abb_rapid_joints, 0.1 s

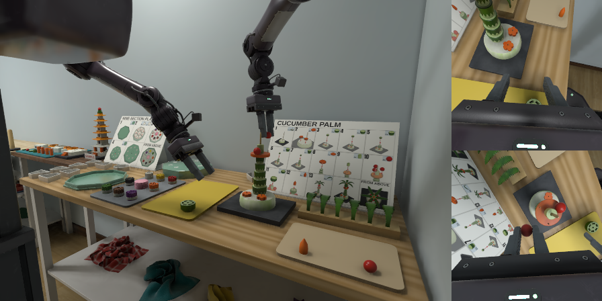R joints 91 41 -107 80 -84 0 73, 515 -294 1012, -10 -15 -98, -83 55 0, 20. L joints 66 17 -111 93 -24 -9 -118, 366 -144 903, 0 -64 -76, -100 -1 0, 61. Torso joints 871. Base. Camera -249 -471 1095, 91 38 -18, 39 -92 0
T_ROB_R: MoveAbsJ [91.1,40.6,-107.0,80.0,-83.7,0.3,72.9], vmax, fine, tool0;
T_ROB_R: g_MoveTo 20.2;
T_ROB_L: MoveAbsJ [65.9,17.3,-110.9,92.5,-23.6,-8.7,-117.6], vmax, fine, tool0;
T_ROB_L: g_MoveTo 60.7;
Set_torso [871.4];
Set_base [0.0,0.0,0.0];

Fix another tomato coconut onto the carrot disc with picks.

T_ROB_R: MoveAbsJ [95.5,36.8,-110.8,84.3,-83.2,4.8,83.6], vmax, fine, tool0;
T_ROB_R: g_MoveTo 18.1;
T_ROB_L: MoveAbsJ [66.5,17.4,-110.9,93.1,-23.8,-8.7,-117.0], vmax, fine, tool0;
Set_torso [867.7];
Set_base [0.1,0.0,0.0];
